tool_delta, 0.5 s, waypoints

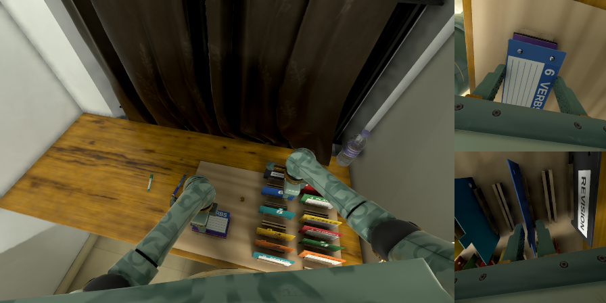R 225 719 342, 0 100 0, 23 0 97, 20. L -75 717 243, 1 100 0, 22 0 97, 76. Base. Camera 1541, 0 80 60, 100 0 0

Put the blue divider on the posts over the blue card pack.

R500501504500500500480 L500500536500500500497
